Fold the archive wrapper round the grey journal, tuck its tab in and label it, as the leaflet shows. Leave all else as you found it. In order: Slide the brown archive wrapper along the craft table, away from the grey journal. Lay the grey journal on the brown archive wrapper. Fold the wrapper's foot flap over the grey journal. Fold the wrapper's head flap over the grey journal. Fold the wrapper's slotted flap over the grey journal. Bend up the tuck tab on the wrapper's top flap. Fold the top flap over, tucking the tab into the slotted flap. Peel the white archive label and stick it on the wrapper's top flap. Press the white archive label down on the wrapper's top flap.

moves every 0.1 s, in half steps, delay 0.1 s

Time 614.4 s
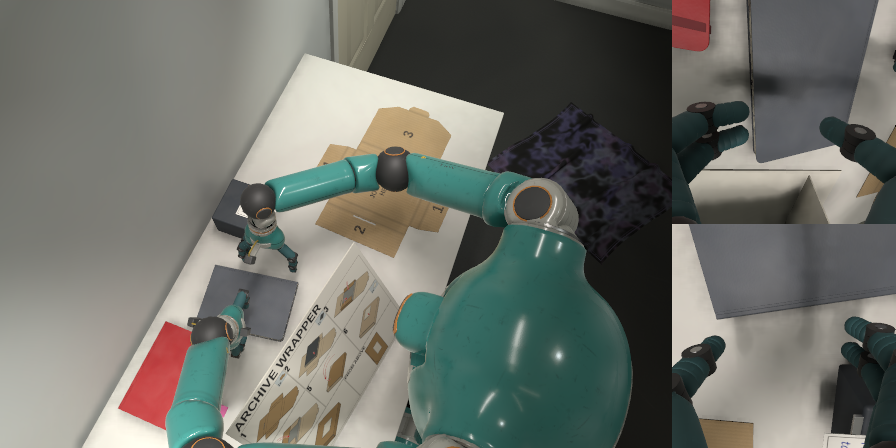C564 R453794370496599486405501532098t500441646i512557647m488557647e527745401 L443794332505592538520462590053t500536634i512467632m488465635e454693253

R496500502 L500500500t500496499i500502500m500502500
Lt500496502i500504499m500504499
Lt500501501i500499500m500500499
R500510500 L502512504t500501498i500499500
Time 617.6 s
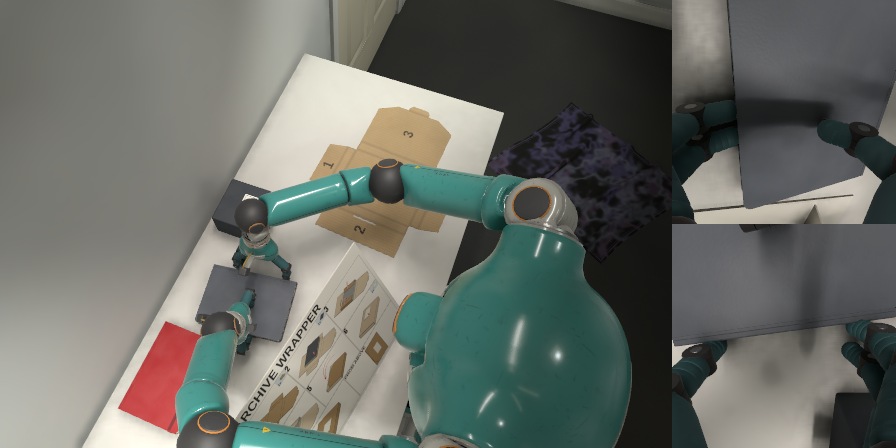C564 R450802367496599488405500532096t500444646i512558647m488556648e525748396 L444805337505593536521464591057t500534631i512459633m488459634e454700262

R495476476t500501500i500496500 L508470521i500518496m500518496
R495486476t500497500i500499500m500500499 Li500518496m500519496
Rt500495500i500501500m500501499 Li500518496m500519496
Rt500494500m500502499 Lm500518495
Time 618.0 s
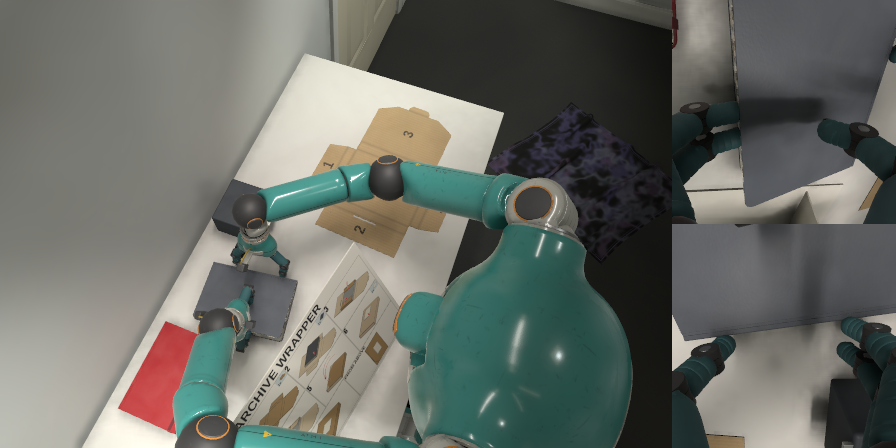C564 R450798368496599489406500533086t500450646i512555647m488553648e524746396 L444800337505593537520463591053t500534631i512464632m488463632e454696260

Ri500501500m500503500 Li500517495m500518495
R495496471t500493500i500502500 L507496523i500516496
R495502471m500502500 L507502523
R495510471t500493499 L508512525
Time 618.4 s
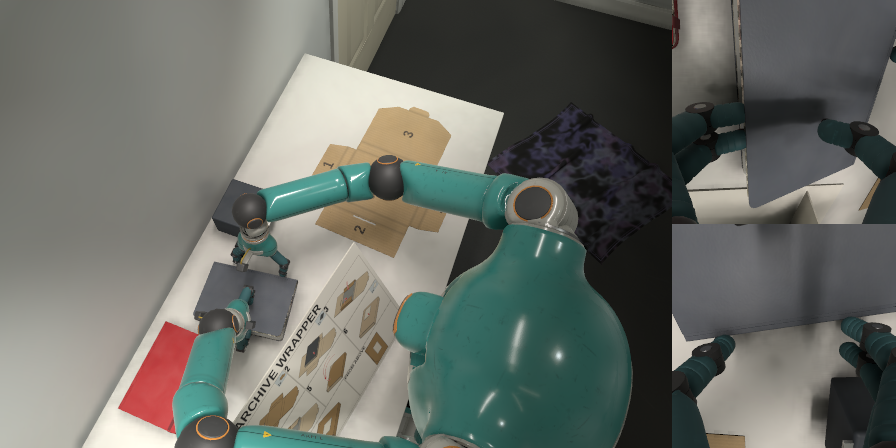C564 R451798368497599489406500534088t500450647i512554647m488556647e524746396 L444800337505593536520463591050t500534631i512468630m488467631e454696260

R493516472 L508520525
R493518472 L508520525i500514498m500515497
R494516469t500493499i500503499 L508518525i500513498
R497516470 L507514523
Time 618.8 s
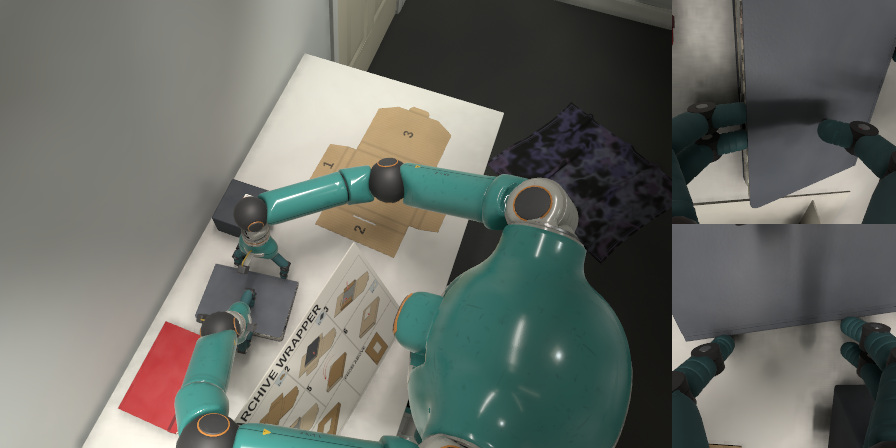C564 R450802368496599490406500534089t500449646i512553647m488556647e525747395 L444805337505593536520463591049t500534631i512468630m488467630e454700261

R497518475 L506510522i500513498m500515497
R500518482 L503504516m500514498
R502518490 L502502508i500511499m500513499
R504516498 L500502500i500508500m500511500
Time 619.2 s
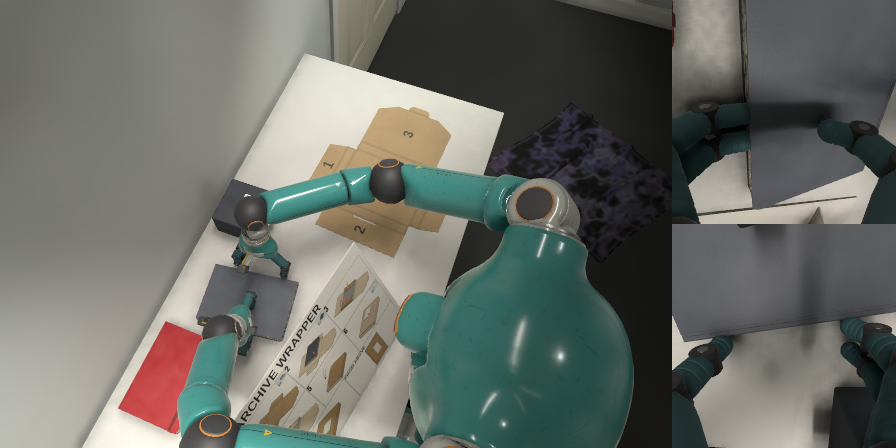C564 R450802368496599488406500533089t500448646i512553646m488556647e525747395 L444807336505593537520463591046t500534631i512471630m488471629e453702261

R504516505 L499500494i500505500m500508501
R505514506t500495500 L497500495i500502501m500504502
L499502498i500498501m500500501
Rt500498500i500501500m500501499 L500500500i500493501m500496502
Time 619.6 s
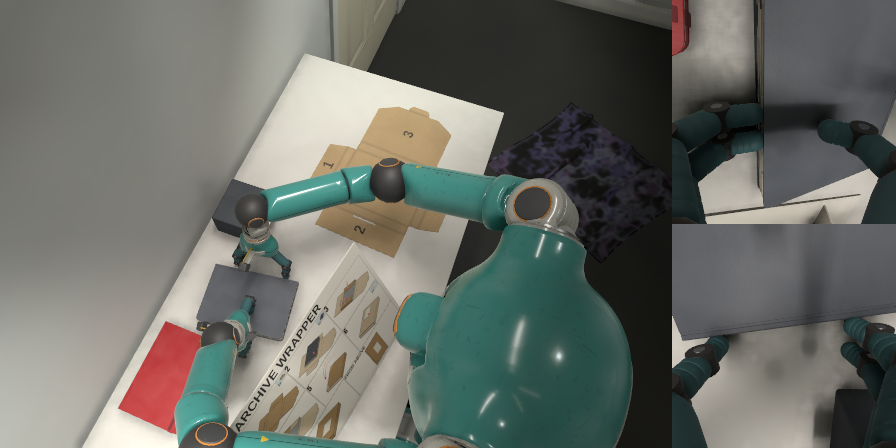C564 R451804369497599486405502533096t500444645i512556646m488556647e526749396 L444808334505592538520461590038t500534631i512478630m488479630e453702259

Rt500498500 L500500500i500491501m500493502
Rm500501500 L499502498i500492501m500491502
Rt500499500 Lm500492501
Lm500494500
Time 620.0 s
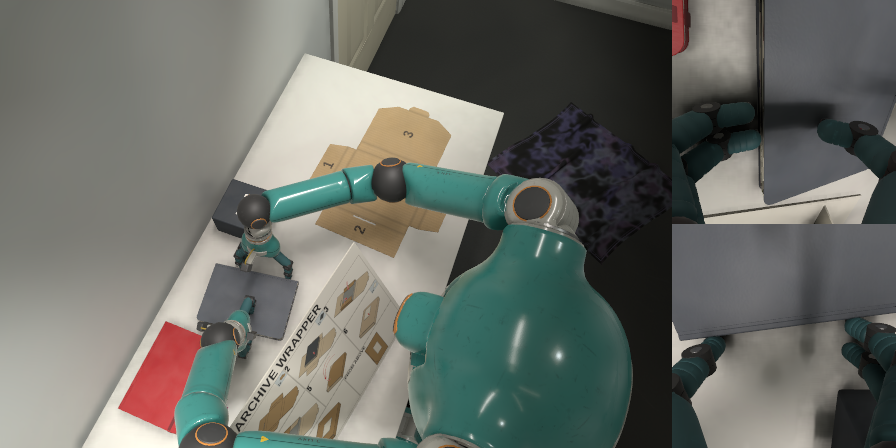C564 R451804369496599487405500532098t500441646i512557646m488557646e526749397 L444808334505592539521461590045t500534631i512470631m488474631e453702259

R500504500 L500502500m500496500
R500506500 L500506500
R500508500 L500508500
R500506500 L500508500
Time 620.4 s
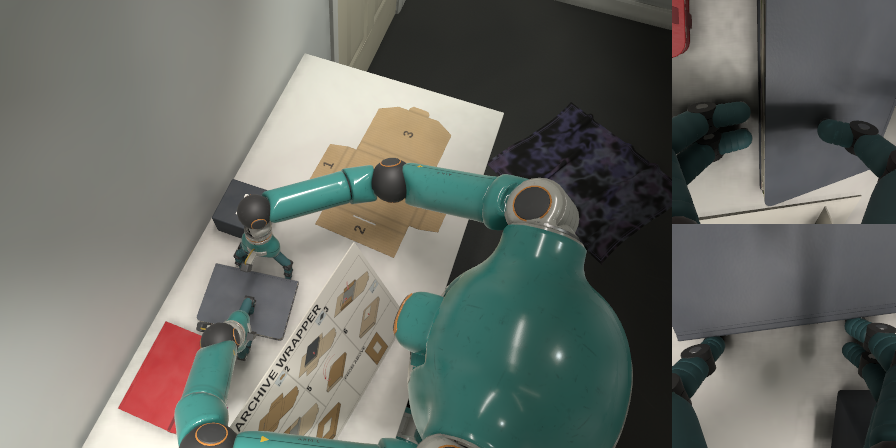C564 R451804369496599487405500532099t500441646i512557646m488558647e526749396 L444808334505592539521461590049t500534631i512468632m488468631e453703259

R500506500
Lm500498501
hold
hold
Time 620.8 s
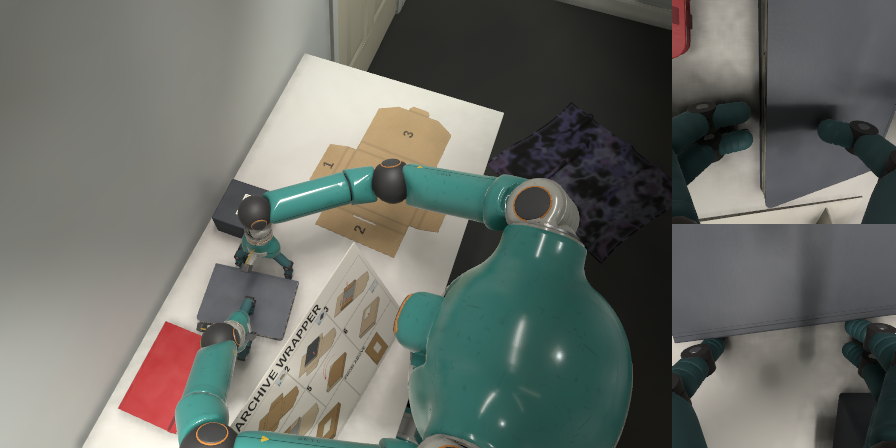C564 R451805369495599487405500532099t500441646i512557646m488558647e526749396 L443808334505592538520462590048t500534631i512468631m488469631e453703259

R499500498 L501506502m500497502
R497500495 L502506510i500499501
R497502488 L504506518m500497502
R496502486 L507506519i500498500m500497502
R497502484 L506504517m500497502
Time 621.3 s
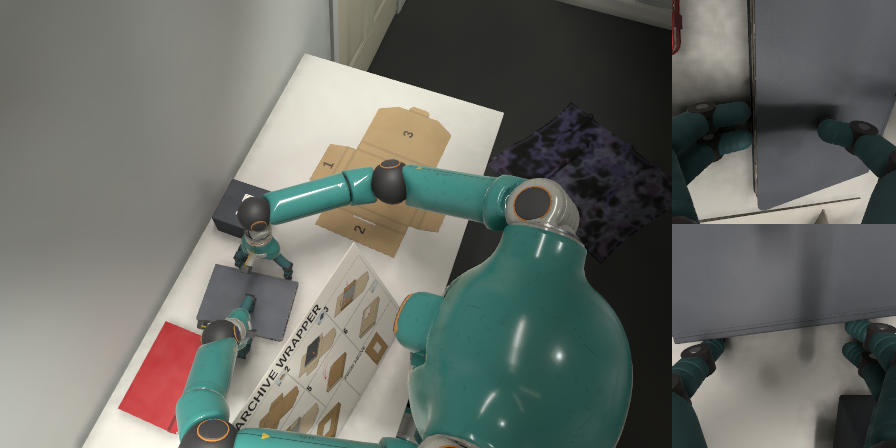C564 R451805368495599487405500532099t500441646i512557646m488558647e526749396 L444808335505592538521462590049t500534631i512468632m488468631e453703260

R496504482 L506506517
R495504480 L507506519m500501503
R495504476m500499500 L507506519i500504501m500503503
L507508519i500506500m500505503
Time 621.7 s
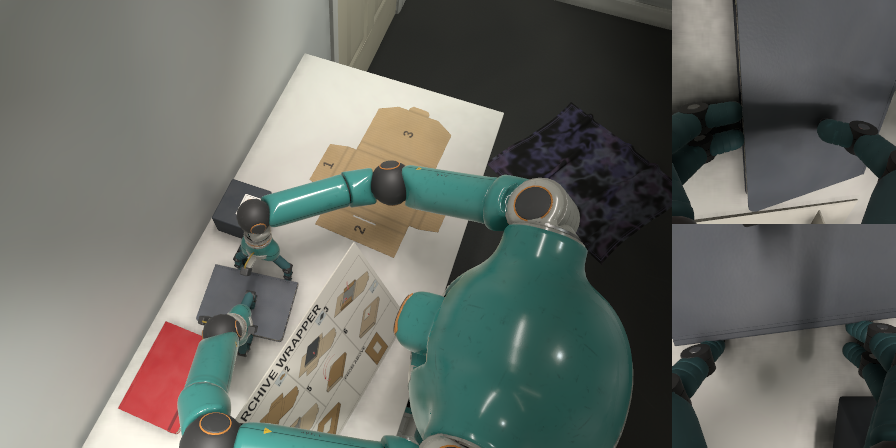C564 R451805368496599488405500532099t500441646i512558646m488558647e525749395 L444808337505593537521463591055t500534631i512462632m488462631e453703262

R494504474i500500501 Li500508500m500507503
R493504472 L507510519i500509500m500509503
L508510521508500498500i500511499m500510502
R493502470m500498500 L508508521i500512499m500511502
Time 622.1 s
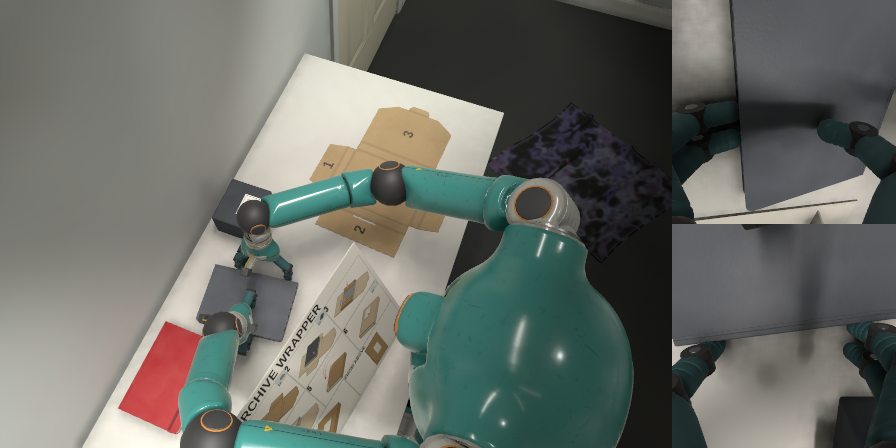C564 R451805368496599489405500532100t500442645i512558647m488558646e525749395 L444808337505593535521464591056t500534631i512461632m488460631e453702263

R493498470 L508504521i500513499m500513502
R493490470i500498500 L508496521i500514498m500514501
R493476470 L508484521i500515498m500515501
R491464471 L506472522i500516497m500516500
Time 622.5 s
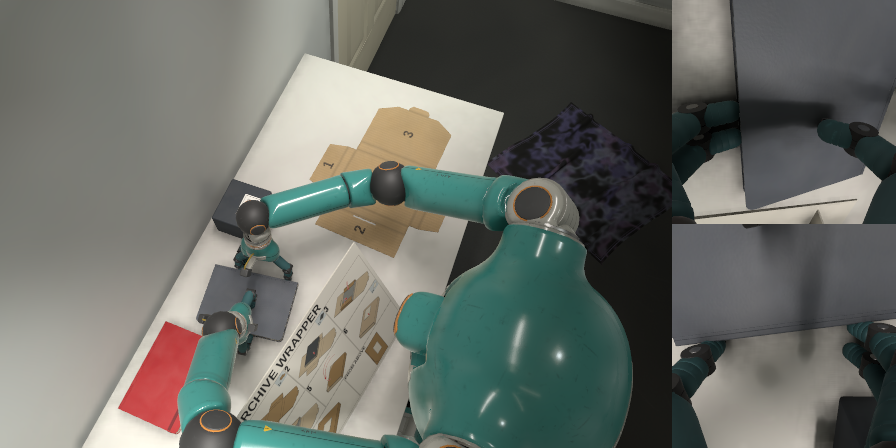C564 R451805368496599489405500532099t500442646i512559647m488557646e525749395 L444808337505593535521464591056t500534631i512461633m488461633e453702263

R492462475m500500501 L507462523i500518495m500519498
R496468478m500501500 L509462524i500519495m500521496
R496482478 L509474524t500500501i500520494m500522494
R495494476 L508486525i500520494m500523493
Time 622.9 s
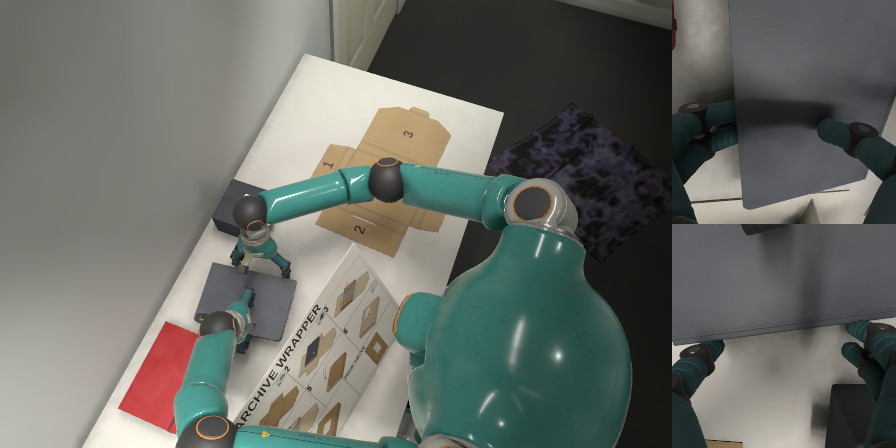C564 R450798367496599489405500532099t500441645i512557647m488557647e524747396 L444803337505593537520463591056t500534631i512462633m488459636e453699260

Rt500501500 Li500520494m500524492
Li500520494m500524491
R494494474 L508484527i500520494m500524491
R495478476 L509468529506502499500i500520494m500524490
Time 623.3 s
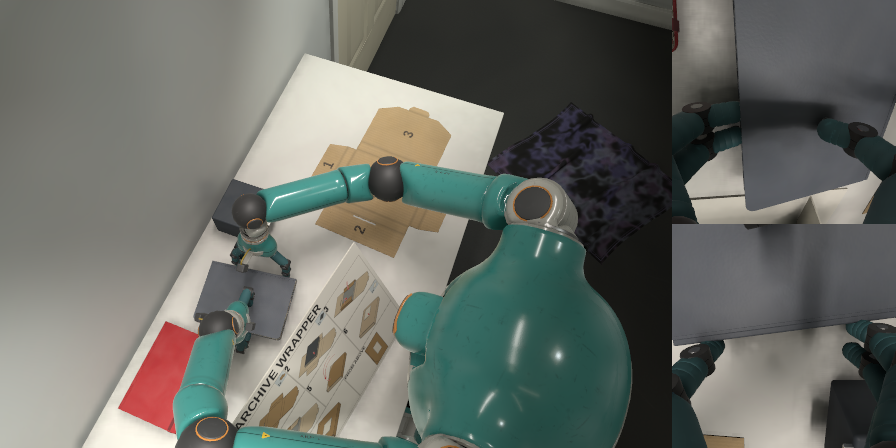C564 R450798367497599489405501533099t500441645i512558646m488558646e524746396 L444802336505593537520463591054t500534632i512465632m488462634e453699260

R496460478495500503500 L511450532i500519494m500524490
R499440479495502503500 L512430534506504499500m500524489
R500430480495504504500 L512420539506504499500t500500499i500518494m500524489
R499428483495504504500 L513418541506504499500i500518495
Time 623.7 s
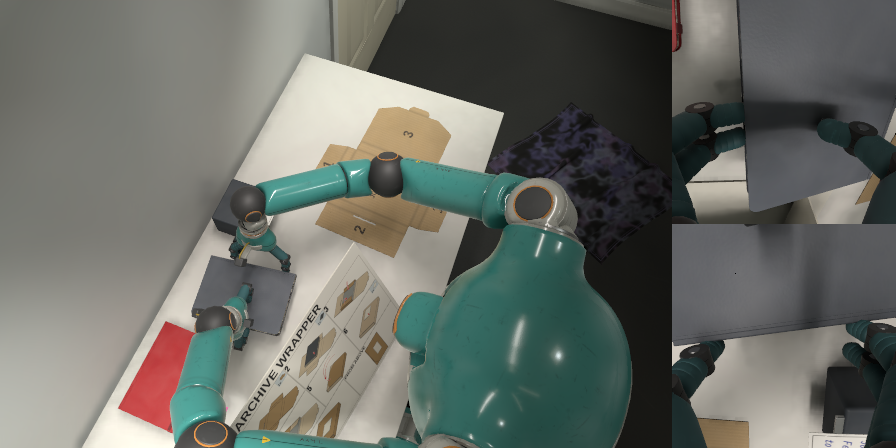C564 R451790368497599489406501534099t500441645i512558647m488558646e524744398 L444794337505593536522463590051t500534632i512467631m488464633e454694258

R499434485495504503500 L513424542506506499500m500524489
R502446490495508503500 L515436550506510499500
R506462499495510504500e506484517 L515450559506512499500i500517496m500524489
R511470510495516504500e515480533 L519458573505516497500
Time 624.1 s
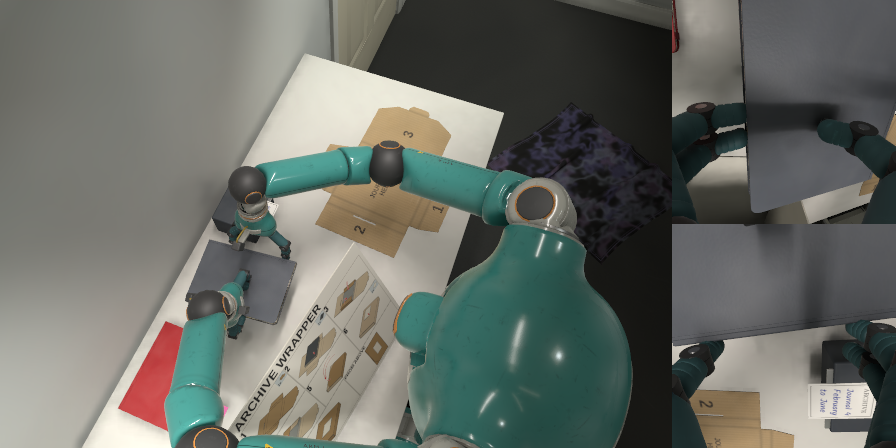C564 R453777371496599489407501538100t500441645i512557647m488558646e524738401 L444781340507593536526464589050t500534631i512468630m488465632e455689257

R515474517495520504500t500502501e521482534 L520464579505520497500i500516497m500524489
R514480515495518504500e520490528 L521472576505520497500
R508484507495514504500e514490520 L523476567508516498500m500525489
R500492491 L522484547i500516497
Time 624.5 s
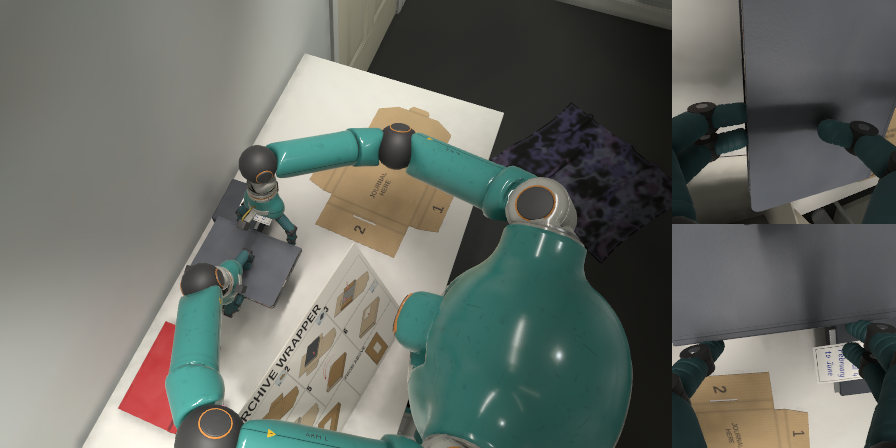C564 R457771380495599489413500549099t500441646i512558647m488558646e529734409 L445775350511593535537464585050t500534631i512468631m488466631e456691264

R492494479i500498501
Li500516497
hold
hold
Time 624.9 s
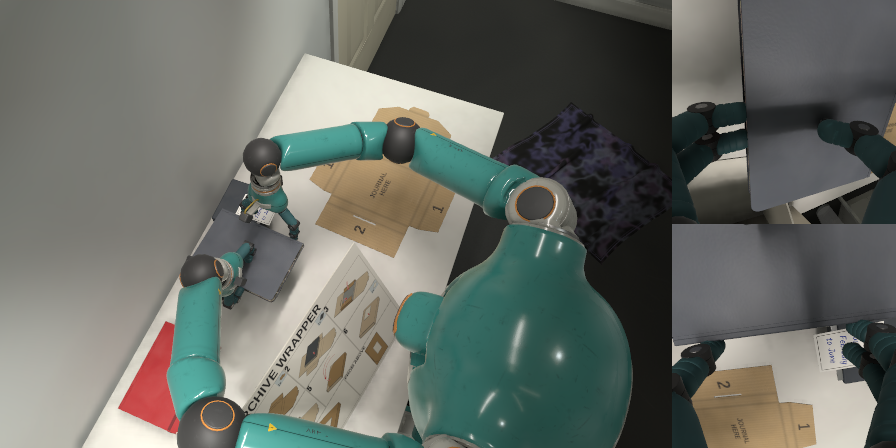C564 R459771382495599489415501552099t500441646i512558647m488558646e530734411 L445775353512593535540463584049t500534631i512468631m488467631e456691266

Ri500498500 B499497501
Rt500501500 Li500515497 B496491503
L520488528m500523490 B494486505
B494486506
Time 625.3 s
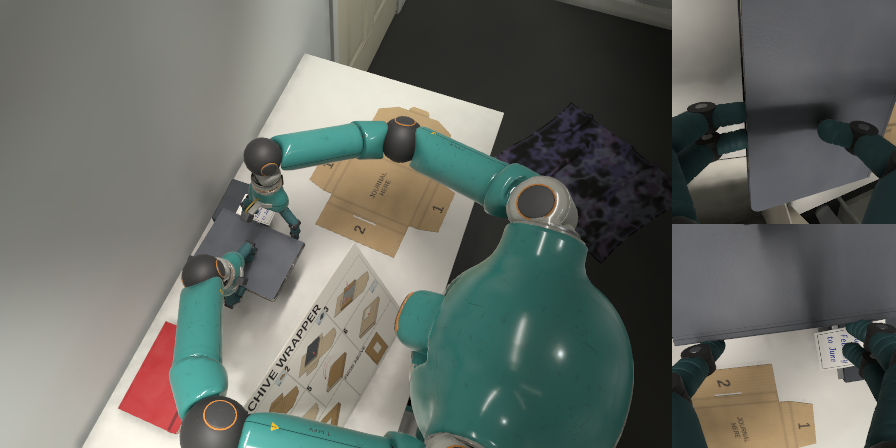C564 R460771383495599490414501551099t500441646i512558647m488558646e531734412 L446775354512593536539463584049t500534631i512468631m488467631e457691266

B497492504
Lm500523491
R484498470497500503500 B500500500
hold
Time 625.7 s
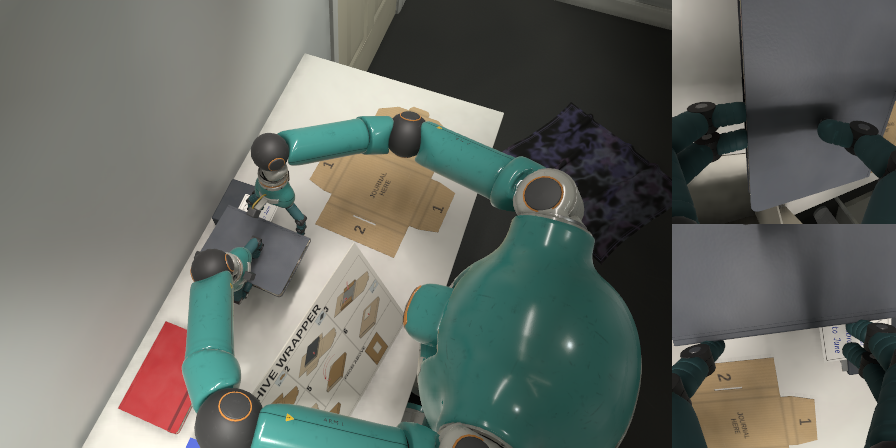C564 R462771385495599489414501551099t500441646i512558647m488558646e533734415 L449775355512593535539463584049t500534631i512468631m488467631e461691268

B499498500
Li500515497 B499497501
Ri500497500 B499496501
Li500514497m500524491 B499496501
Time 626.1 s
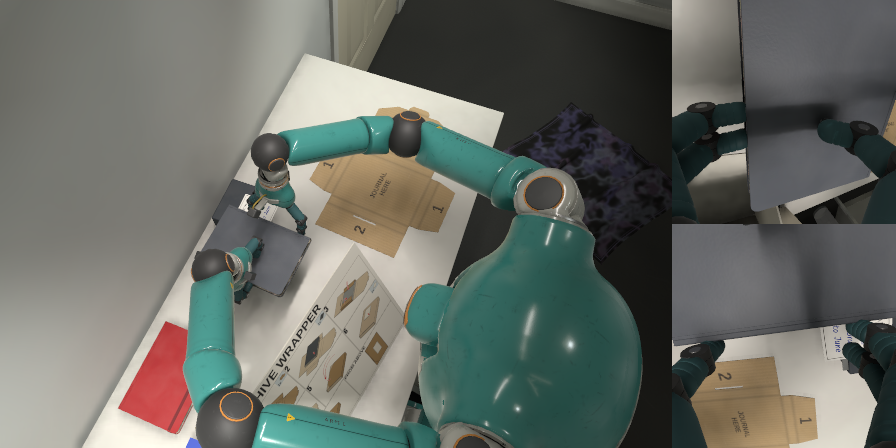C564 R463771385495599490414501551099t500441646i512558647m488558646e533733415 L449774356512593535538463584050t500534631i512467632m488467631e461691268

B498496502
Rt500502500 B498496502
Lm500524491 B498495502
R490496474 B498494502
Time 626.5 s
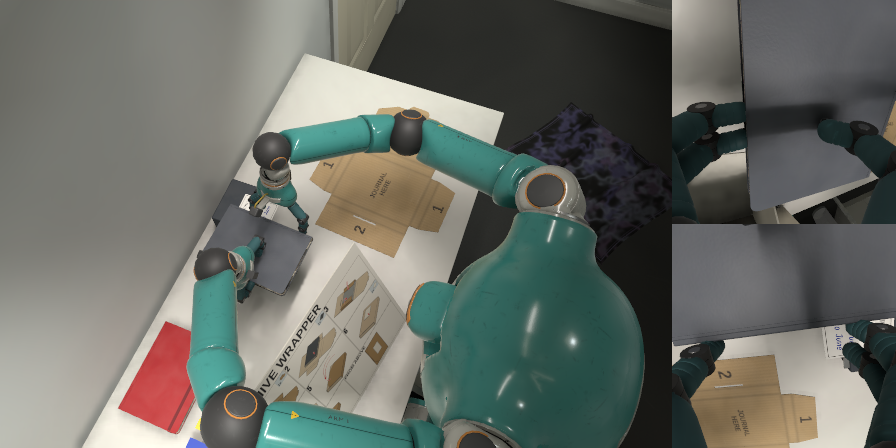C564 R464771386495599490414501550099t500441645i512558646m488558646e534733416 L450774356512593536538463585050t500534631i512467632m488467631e463692269

Li500514496 B497494502
B497493503
B497493503
B497493503
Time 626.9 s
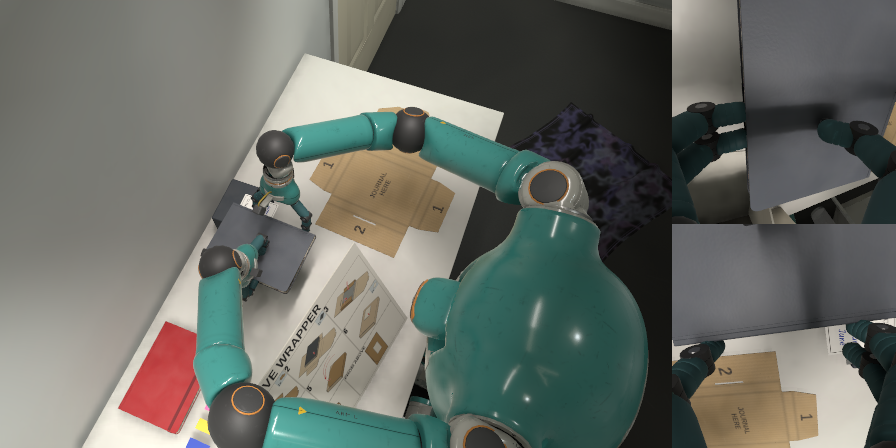C564 R465771387495599490413501550099t500441645i512558646m488558646e536733418 L452775357511593536537463585050t500534631i512467632m488467631e465692270

B497492503
B497492503
B497492503
B496491503
